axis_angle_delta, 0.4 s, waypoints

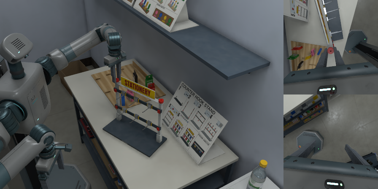R 353 -408 1014, 0 0 -100, 0 -100 0, 128. L 485 261 1085, 0 0 -100, -60 -80 0, 26. Base. Camera 800 -1083 1999, -10 80 -60, 99 12 0

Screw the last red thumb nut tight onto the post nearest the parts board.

right position: 0.0 -0.1 0.0
left position: 0.0 0.0 0.0; rotation: 0.00 -0.02 -1.00 20.0; gripper: 1.4
base: 0.0 0.0 0.0
